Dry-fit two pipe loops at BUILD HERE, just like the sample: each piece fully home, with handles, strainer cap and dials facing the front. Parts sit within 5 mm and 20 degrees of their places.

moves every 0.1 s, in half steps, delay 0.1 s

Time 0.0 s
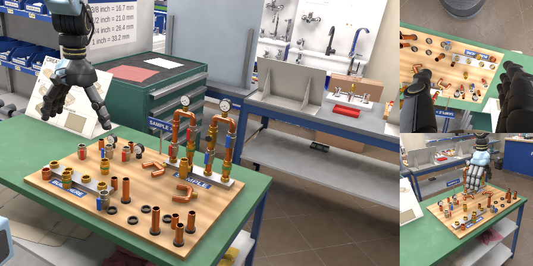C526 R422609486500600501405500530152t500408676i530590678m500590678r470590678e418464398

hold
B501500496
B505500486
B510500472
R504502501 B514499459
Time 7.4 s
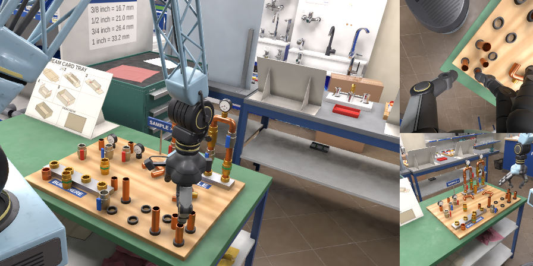C526 R503648438500600501486499599038t500468676i530624657m500529678r470625657e473472405

R499512496
R499510498
R499510498
R500508500
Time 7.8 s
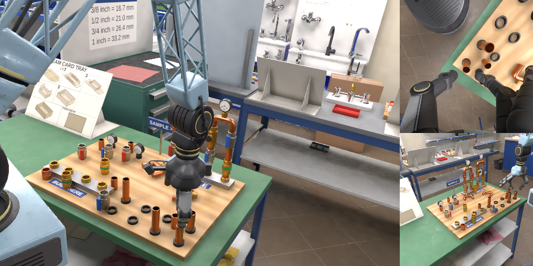C526 R503651437499600501487499599038t500468676i530624657m500529678r470625657e475474406

R500508500
R500506500
R500506500
hold
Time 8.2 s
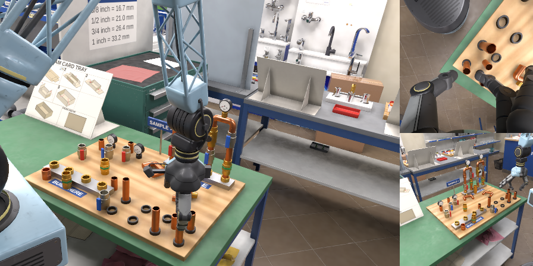C526 R503653437499600501487499599038t500468676i530624657m500529678r470625657e476475407

hold
hold
R501514498t500503500m500499501
R502530499m500498500
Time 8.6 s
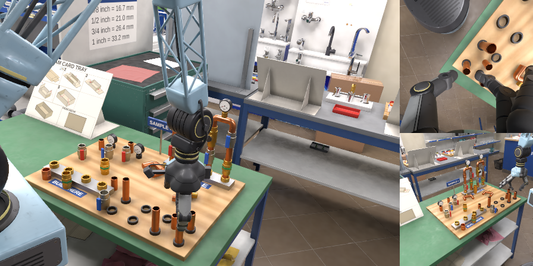C526 R503653437500600501487499599038t500468676i530624657m500529678r470625657e477476408

R502536501498500499500t500510497i500496504m500486496r500497502
R502530501t500502500i500500499m500498500r500500499
R498522499501500498500t500506498i500499501m500493498r500499500
R501514498t500499501i500502498m500503502r500503498
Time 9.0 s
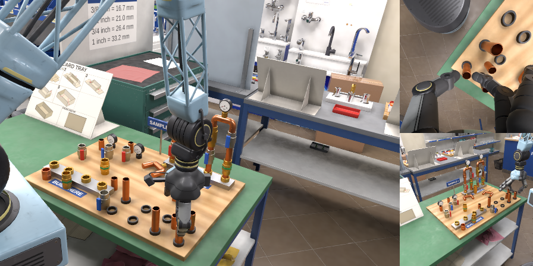C526 R503660437500600500487500599025t500474675i530622659m500523677r470623658e480480413

R500508500t500503501m500498501
hold
Rt500503501m500497501
Rt500505500m500496500
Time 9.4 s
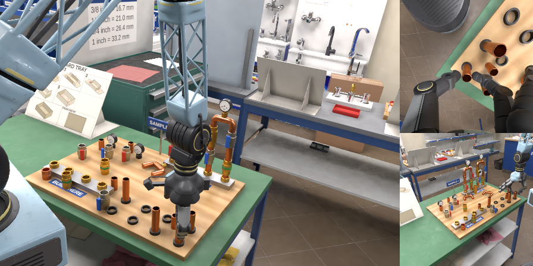C526 R503662437500600501487499599022t500476676i530624657m500522678r470625656e481481414

Rt500505500m500495500
Rt500501500m500499500
Rt500510496i500497503m500483493r500498502
Rt500520491i500493506m500468484r500494505
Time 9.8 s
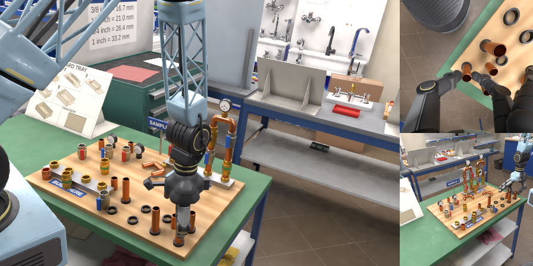C526 R503662437500600501487499599019t500478676i530624657m500521679r470625657e480481414

Rt500528486m500458476r500492507
R500496500i500492506r500492506
R500480500t500527487i500492506m500459477r500492506
R498460499i500492506r500492506
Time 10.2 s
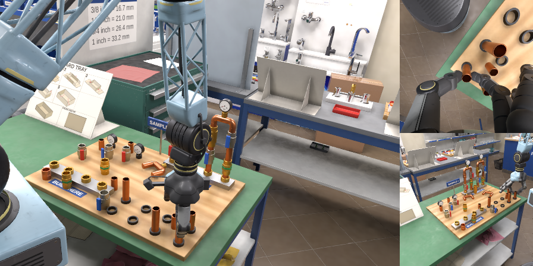C526 R503661437500600501487499599015t500481675i530616664m500518677r470616664e479480413

R493434504i500492505r500492505
R484414512i500492505r500492505
R463404527i500492505r500492505
R442406544i500492505r500492505
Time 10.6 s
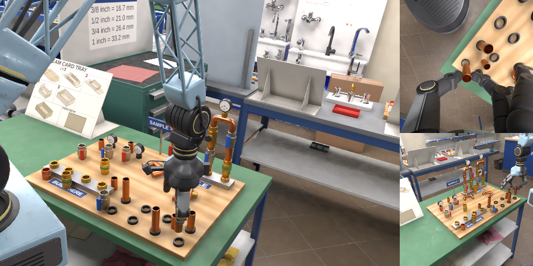C526 R500646439501600501487499599014t500481675i530606670m500518677r470607670e467468404

R420424561
R407446571
R402468576
R397484579
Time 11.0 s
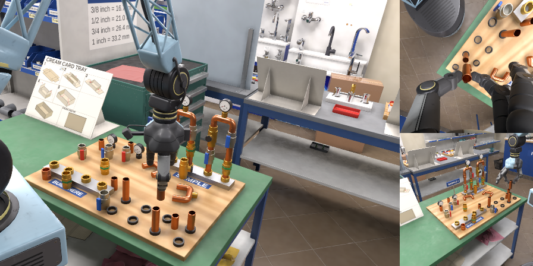C526 R482631452501600501487499599014t500481675i530600675m500518677r470600675e449461403

R397498579
R397508579
R397516579
R397522579
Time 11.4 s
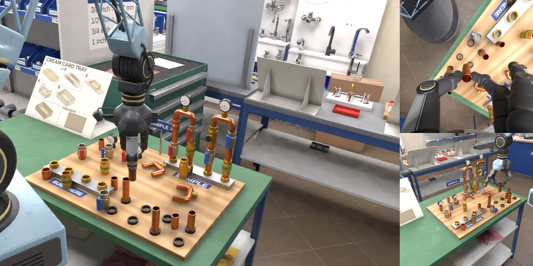C526 R460631469501600500487500599014t500481675i530600675m500518677r470600675e440463413

R397530577e456526567
R400534575e453530570
R405536571e456534567
R413538565e460536561
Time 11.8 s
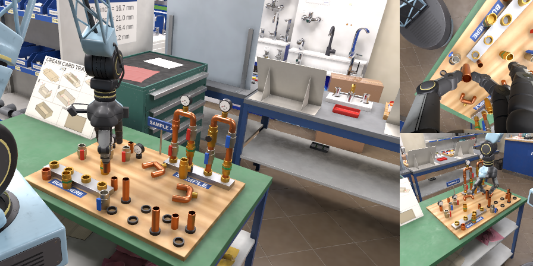C526 R437637485500600500487500599014t500481675i530600675m500518677r470600675e429470428

R429538553e466536555
R444538542
R468534526
R484530512
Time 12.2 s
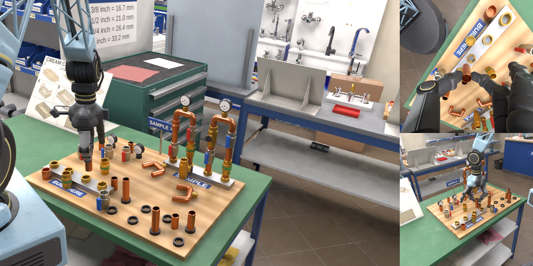C526 R422646496500600500487500599014t500481675i530600675m500518677r470600675e423477439

R495516503
hold
hold
hold
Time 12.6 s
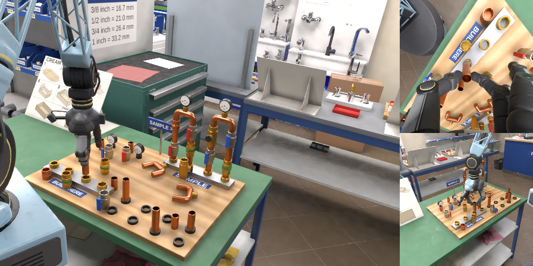C526 R421649497500600500487500599014t500481675i530600675m500518677r470600675e423478440

R502500501
hold
hold
hold
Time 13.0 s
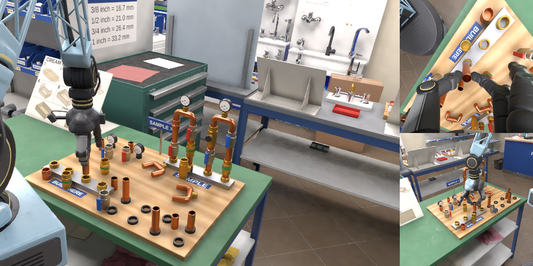C526 R422649497500600501487499599014t500481675i530600675m500518677r470600675e423478440

R502500501
hold
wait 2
R498500499
R498504499502500501500
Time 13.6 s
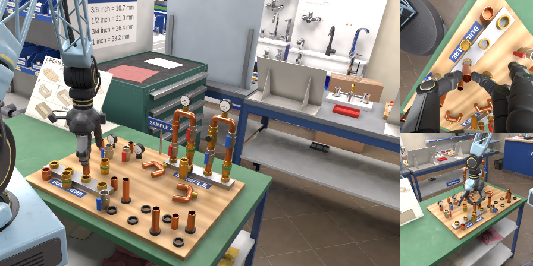C526 R422649497500600501487499599014t500481675i530600675m500518677r470600675e423478441

R498508501501500502500
R498510501501500502500
R499510502
R498510499502500501500
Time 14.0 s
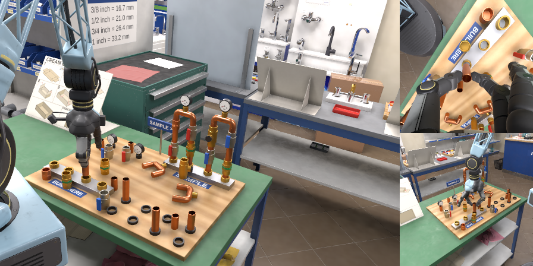C526 R421651497499600502487498599014t500481675i530600675m500518677r470600675e424480442

R500508500
R500508500
R500508500
R500510500
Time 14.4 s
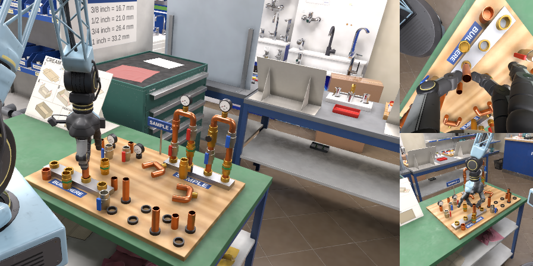C526 R421653497498600502487498599014t500481675i530600675m500518677r470600675e424481443

R500510500
R500512500
R500510500
R501508498
